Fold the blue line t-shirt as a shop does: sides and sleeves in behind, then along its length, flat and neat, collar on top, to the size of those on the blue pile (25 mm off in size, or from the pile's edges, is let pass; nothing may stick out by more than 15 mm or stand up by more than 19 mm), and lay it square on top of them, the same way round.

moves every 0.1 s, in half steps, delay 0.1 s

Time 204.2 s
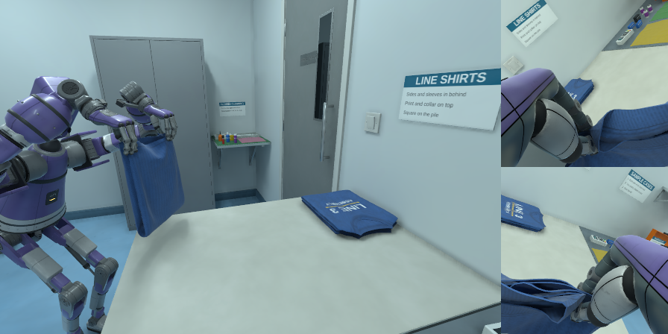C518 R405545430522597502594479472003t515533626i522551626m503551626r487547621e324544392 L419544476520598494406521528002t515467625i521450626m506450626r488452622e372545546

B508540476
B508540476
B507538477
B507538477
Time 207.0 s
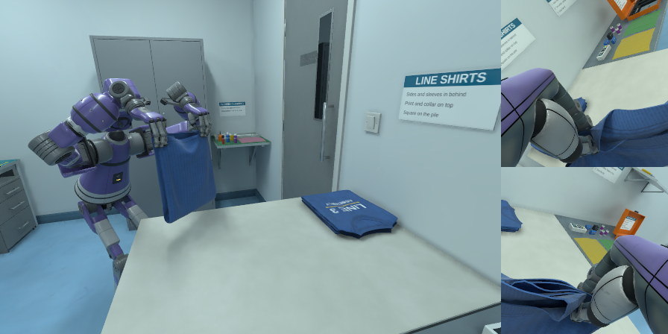C518 R421545451522597496581479445003t514533626i522551626m503551626r487548622e333544441 L448545492517598488419521554001t515467625i521450626m506450626r488452622e425545573

B512510497
B519516497
B525521496
B531525495
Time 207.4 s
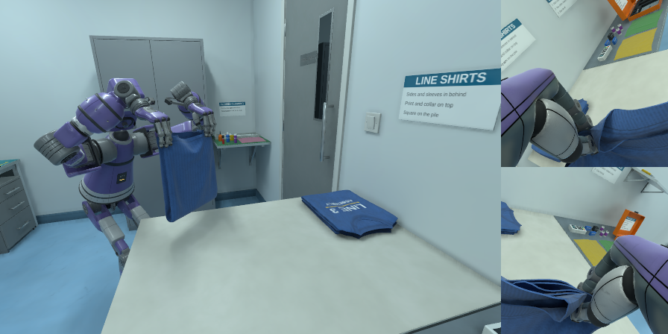C518 R429545451522597495580479444003t514533626i522551626m503551626r487548622e341544442 L456545491518598488419521555001t516467625i521450626m506450626r488452622e435545573

B535529493
B540532492
B542534492
B544536493
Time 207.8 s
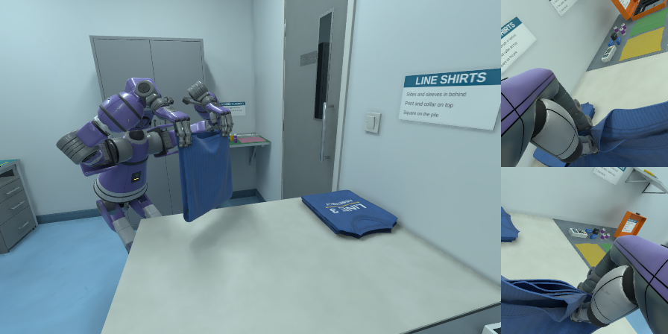C518 R448545451522597495579479443003t514533626i522551626m503551626r487548622e359544443 L476545490517598488420521557001t516467625i521450626m506450626r488452622e456545572

B545537492
B545537492
B543535492
B541534492
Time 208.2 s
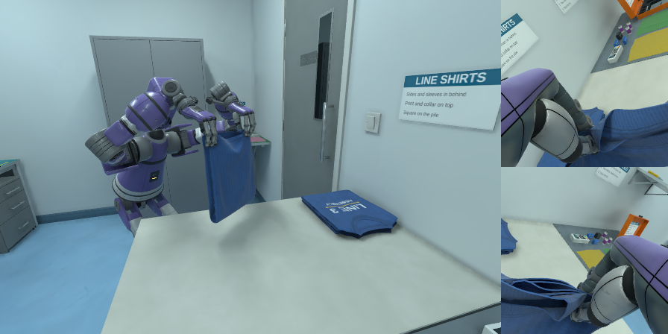C518 R470545450522597494578479441003t514533626i522551626m503551626r487548622e381544444 L499545488517598487422521559001t516467625i521450626m506450626r488452622e481545570

B537530493
B534528494
B529524495
B524520495
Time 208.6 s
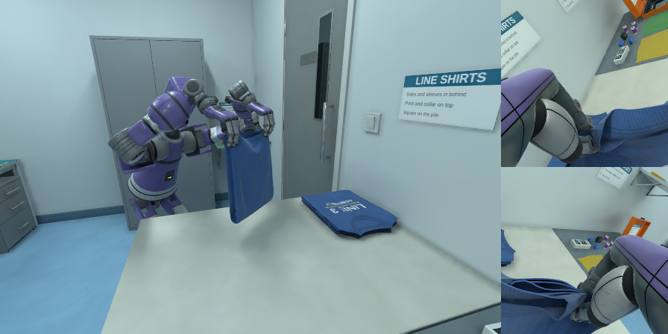C518 R487545448522597494577479439003t514533626i522551626m503551626r487548622e398544445 L517545486516598487423521560001t516467625i521450626m506450626r488452622e500545569

B517514497
B510508498
hold
hold
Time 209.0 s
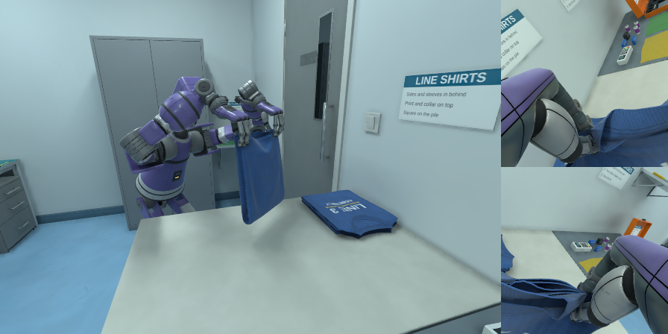C518 R493545448521597494576479439003t514533626i522551626m503551626r487548622e404544445 L523545485516598487423521561001t516467625i521450626m506450626r488452622e507545568

hold
hold
hold
hold
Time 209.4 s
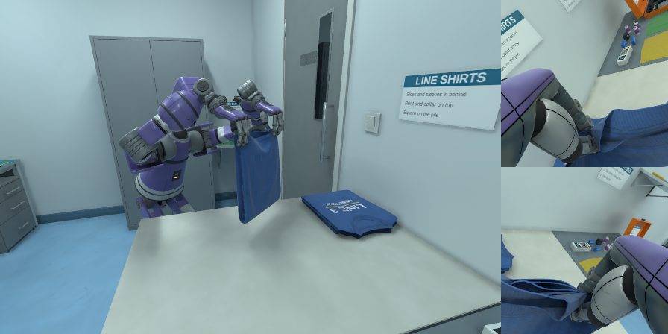C518 R492545448522597494576479439003t514533626i522551626m503551626r487548622e403544445 L522545486516598487423521561001t516467625i521450626m506450626r488452622e506545568

hold
hold
hold
hold
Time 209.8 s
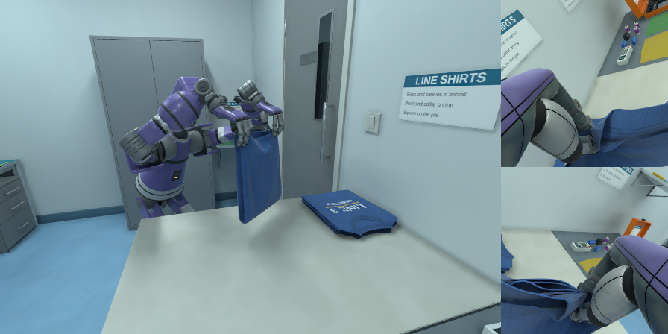C518 R492545448522597494576479439003t514533626i522551626m503551626r487548622e403544445 L522545486516598487423521561001t516467625i521450626m506450626r488452622e506545568

hold
hold
hold
hold
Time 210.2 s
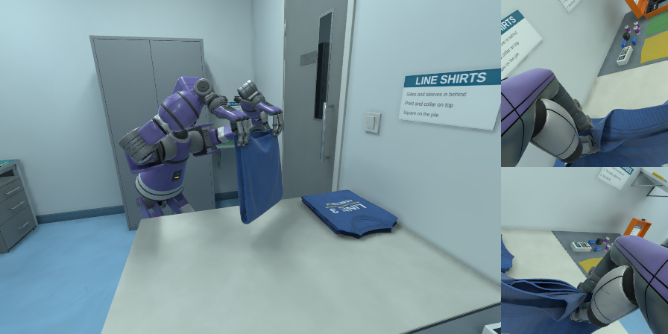C518 R492545448522597494576479439003t514533626i522551626m503551626r487548622e403544445 L522545486516598487423521561001t516467625i521450626m506450626r488452622e506545568

hold
hold
hold
hold
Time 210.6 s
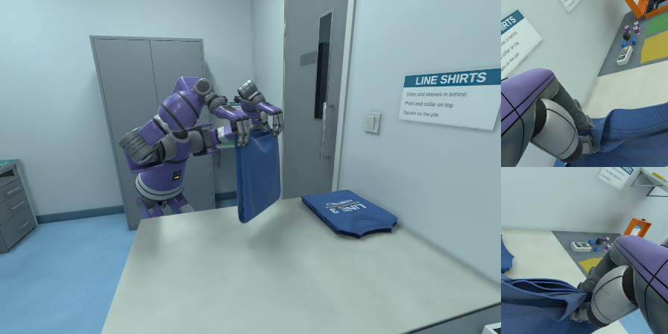C518 R492545448522597494576479439003t514533626i522551626m503551626r487548622e403544445 L522545486516598487423521561001t516467625i521450626m506450626r488452622e506545568

hold
hold
hold
hold
hold
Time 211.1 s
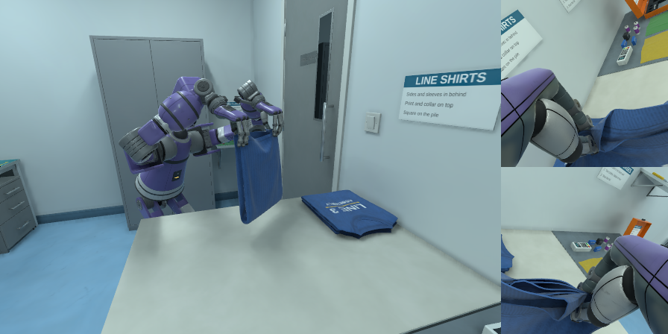C518 R492545448522597494576479439003t514533626i522551626m503551626r487548622e403544445 L522545486516598487423521561001t516467625i521450626m506450626r488452622e506545568

hold
hold
hold
R501500504 L503500503
R502500510 L506500507
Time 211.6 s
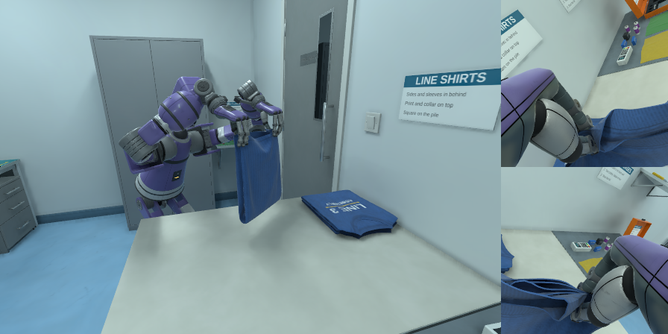C518 R492545448522597494576479439003t514533626i522551626m503551626r487548622e403544445 L522545486517598487423521561001t516467625i521450626m506450626r488452622e506545568

R505500519500502502500 L511500512502502500500
R505500528 L514502517504502499500
R507502535500504502500 L520502524506502499500
R510502543500504502500 L525502527505502497500
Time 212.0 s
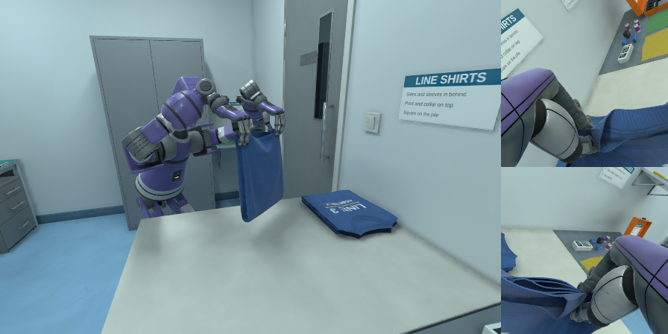C518 R493545453521598494575480437003t514533626i522551626m503551626r487548622e406543446 L525545489517598489424520562001t516467625i521450626m506450626r488452622e507546571

R512502551502504501500 L530502532505504497500
R513502554503504503500 L531502534505504497500
R514502558501506504500 L534502537506504499500
R516502564501506504500 L534502539505504497500
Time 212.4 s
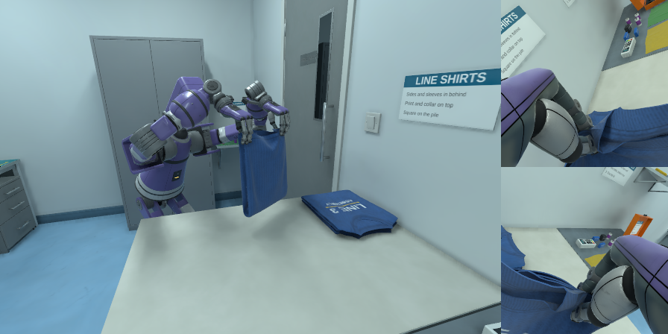C518 R496545463519598494574482435003t514533626i522551626m503551626r487548622e411542449 L531545495519598492426520564001t516467625i521450626m506450626r488452622e508547575

R516502566503504503500e535478533 L536504539507504496500
R517504568503504503500 L537504540507504496500
R517504570501506504500 L537504540507504496500
R520504571501506504500e536474545 L537504540507504496500
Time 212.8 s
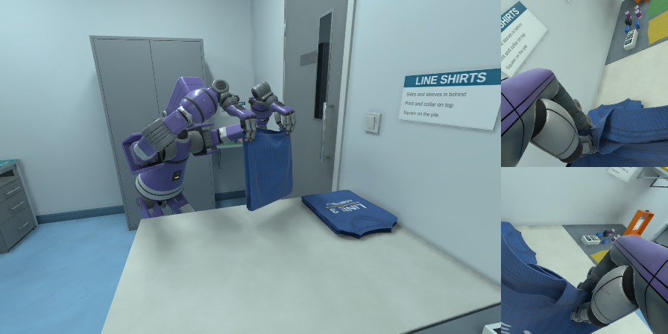C518 R499546477516599495572485432003t514533626i522551626m503551626r487548622e418538456 L539546504521598496428518567001t516467625i521450626m506450626r488452622e510549581

R519502569500506502500e525466545 L534504539508504498500e503498530
R518502566502506501500e527472545 L532504538508504498500
R517502562503504503500e528476547 L531502534507504496500
R519502559503504503500e522472548 L528504532507504496500
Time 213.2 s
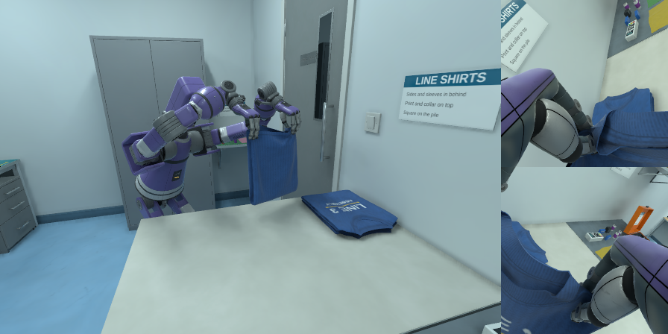C518 R503547491514599495569487429003t514533626i522551626m503551626r487548622e425533465 L546547512523597501431516570001t516467625i521450626m506450626r488452622e510549587

R518502555500504502500e520476547 L526502529m500514492
R514502550500504502500e521486542 L523500527503502497500
R512502540 L517502520503502497500
R510502531502502501500 L514502517504502499500i497524488
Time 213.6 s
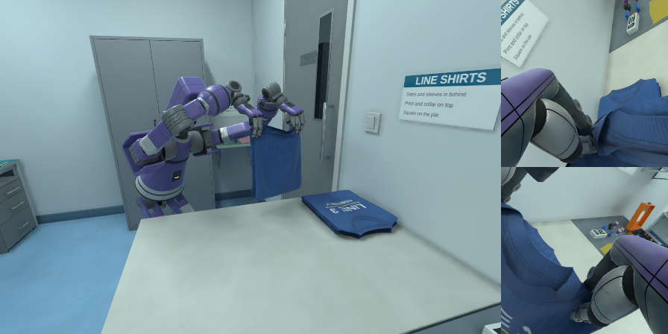C518 R506548503512599495567489427003t514533626i522551626m503551626r487548622e430528475 L552548518525597503433515572001t516467625i521450626m503451626r488452622e510550591

R507500521 L511502512504502499500
R504500516500502500500e502488516 L506500507
L503500503
hold
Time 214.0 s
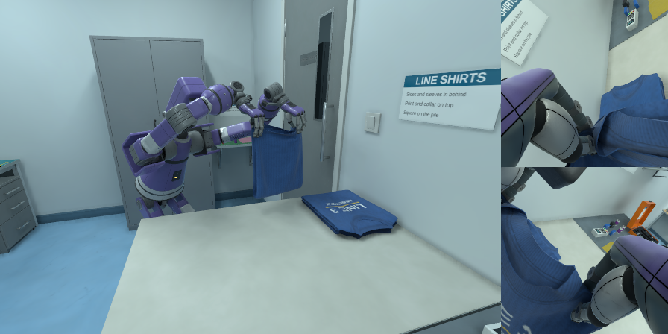C518 R508548507511599496566489426003t514533626i522551626m503551626r487548622e432526480 L554548521526597505434514573001t516467625i521450625m503451626r488452622e510550593

R500500500
hold
hold
hold
R498500500 L498498500
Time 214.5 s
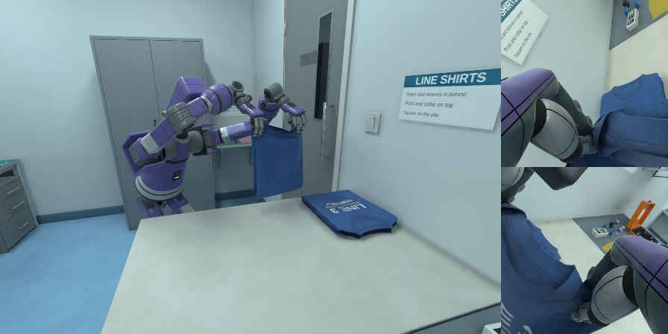C518 R508548507511599496567489426003t514533626i522551626m503551626r487548622e432526480 L554548521526597505433514573001t516467625i521450625m503451626r488452622e510550593

L496498501
hold
hold
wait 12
Re506510499
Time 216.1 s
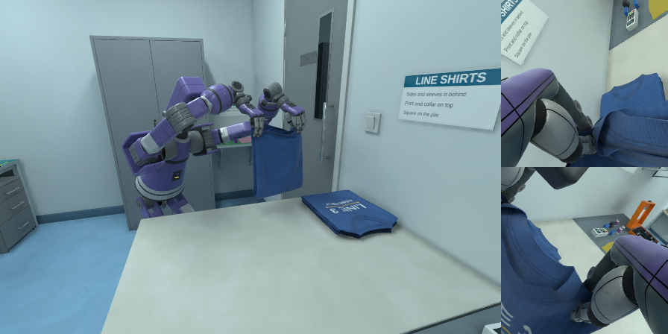C518 R507548507511599496567489426003t514533626i522551626m503551626r487548622e431526480 L553548521526597505433514573001t516467625i521450625m503451626r488452622e510550593

Re518528498
Re524538498
R500500500e525540500
Re517528502
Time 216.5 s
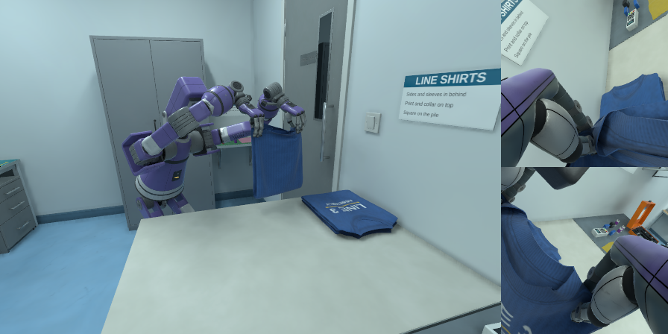C518 R507548507511599496567489426003t514533626i522551626m503551626r487548622e434531479 L553548521526597505434514573001t516467625i521450625m503451626r488452622e510550593

hold
hold
hold
hold
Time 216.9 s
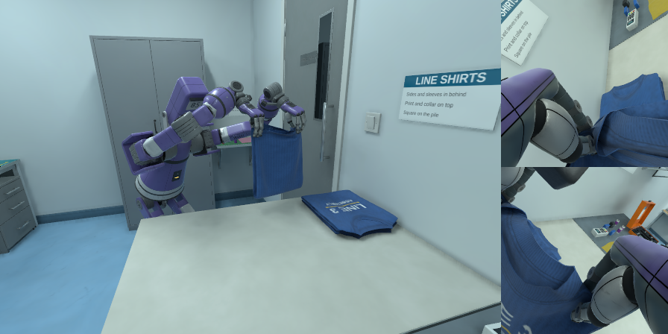C518 R507548507511599496567489426003t514533626i522551626m503551626r487548622e437535480 L553548521526597505433514573001t516467625i521450625m503451626r488452622e510550593

hold
B504504500
B512511499
B520518498
R508504500 B526524498
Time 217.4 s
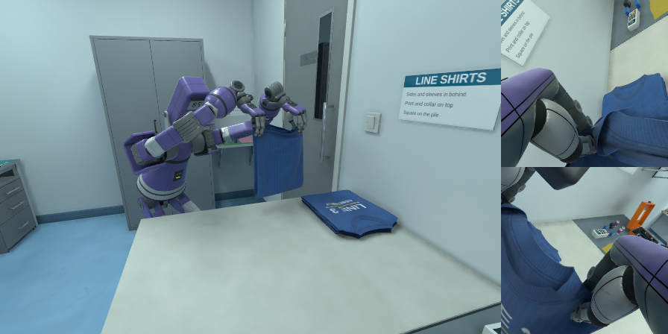C518 R512548507511599496566489426003t514533626i522551626m503551626r487548622e442535480 L558547521526596505434514574001t516467625i521450625m503451626r488452622e516550593

B532529498
L500498500 B536532498
B538534498
B539536497
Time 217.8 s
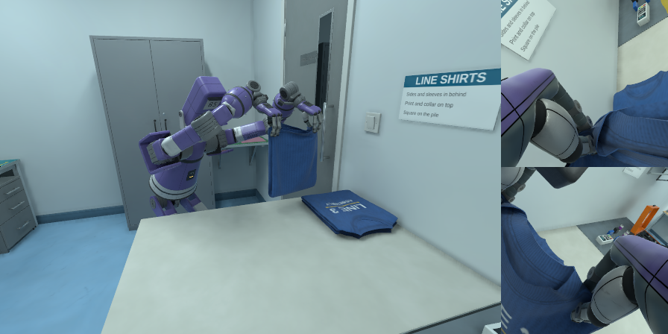C518 R529548508511599496566489426003t514533626i522551626m503551626r487548622e456535480 L575548521526596505434514574001t516467625i521450625m503451626r488452622e530550593

B538534497
B536533497
B532529498
B527524498
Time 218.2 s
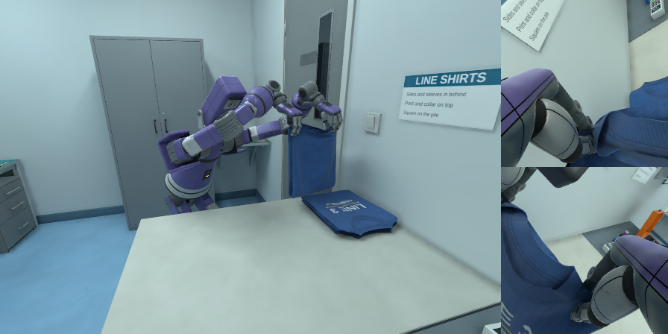C518 R553548508511599496565489425003t514533626i522551626m503551626r487548622e481535481 L599548521526597505435514575001t516467625i521450625m503451626r488452622e557550594

B520518499
B513512499
B506505500
hold
